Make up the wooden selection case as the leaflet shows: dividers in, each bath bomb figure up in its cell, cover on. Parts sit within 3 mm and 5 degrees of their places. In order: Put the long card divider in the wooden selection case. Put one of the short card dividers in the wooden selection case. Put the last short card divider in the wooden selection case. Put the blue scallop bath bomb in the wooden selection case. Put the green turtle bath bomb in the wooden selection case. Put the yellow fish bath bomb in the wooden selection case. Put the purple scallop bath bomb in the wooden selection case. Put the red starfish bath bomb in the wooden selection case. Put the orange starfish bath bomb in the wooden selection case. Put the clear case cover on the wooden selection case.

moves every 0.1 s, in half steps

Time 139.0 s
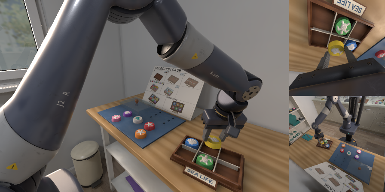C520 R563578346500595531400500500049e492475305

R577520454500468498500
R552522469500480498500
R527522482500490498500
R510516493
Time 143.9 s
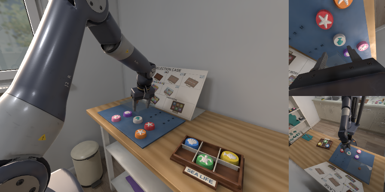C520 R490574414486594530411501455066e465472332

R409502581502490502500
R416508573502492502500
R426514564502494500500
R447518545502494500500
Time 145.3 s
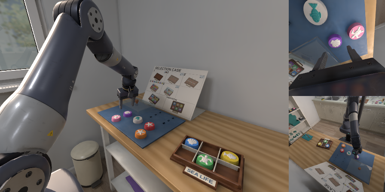C520 R470580432483594530414500449066e458480345

hold
hold
R500506498500500500497
R500514498
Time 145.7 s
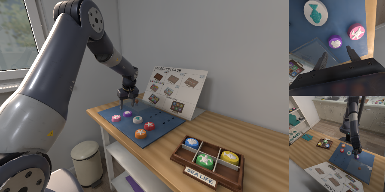C520 R470581431483594530414500449063e458480345

R500526498500498500500
R500532498
R500530498
R500522496
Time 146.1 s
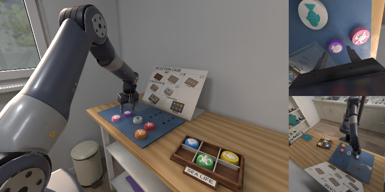C520 R470588431483594529415500448063e459482348

R500516496
R500510498500500500481
R500504498
hold
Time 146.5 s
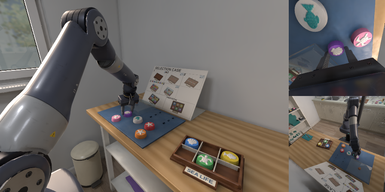C520 R470590431483594529415500448050e460484349

hold
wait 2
R500488498500500500494
R502476496
R509458486500504500500
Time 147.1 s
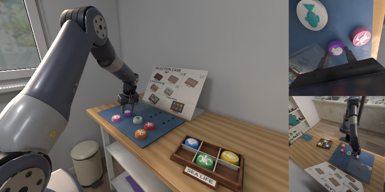C520 R471588431483594529415500448049e459483348

R522446473500512500500
R547450447500524500500
R569464422500536500500
R583478409500544500500
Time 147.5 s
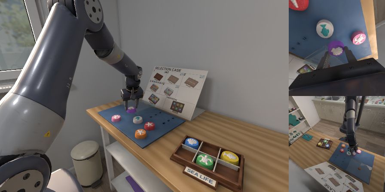C520 R480578421488594532407500464049e460474337

R586490405500548500500
R586496405500552500500
R586498403498554500500
R588500403498558500500
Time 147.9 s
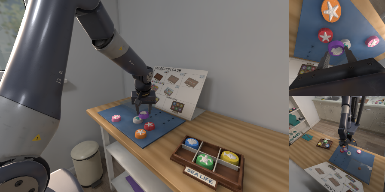C520 R499577400500594534400500501049e464467324

R588500403500560498500
R588500401500560498500
R588498401498560500500
R590500401498562500500
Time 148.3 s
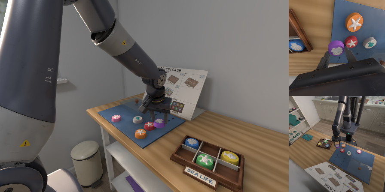C520 R518577379515594531410499544049e466464315

R590500401498562500500
R588500399498560500500
R588498399500558498500
R588500399500556498500
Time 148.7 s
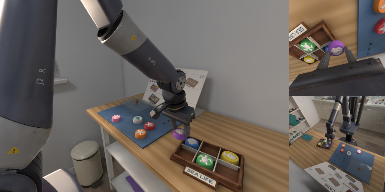C520 R537577358526594522439499579049e470464308

R588500399498556498500
R586504401498552500500
R582506407498546500500
R571514418498536500500
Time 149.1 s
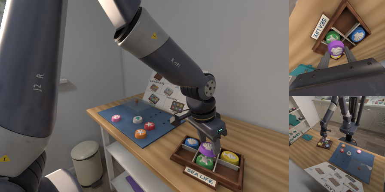C520 R555578336532594510473499596049e478466304

R558520433498526498500
R536522458500516498500
R517520481
R506512492
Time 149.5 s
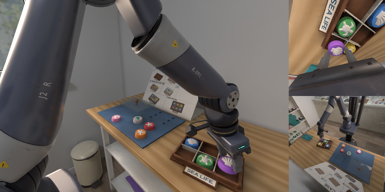C520 R564582326534594506486499599049e485469302

hold
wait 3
R498500500
R498500502
R498500502
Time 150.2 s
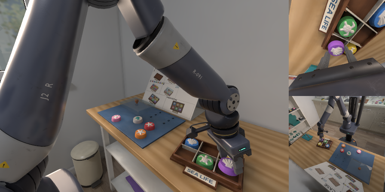C520 R564583326534594505485500599049e485469302

hold
hold
R498508500
R500516500
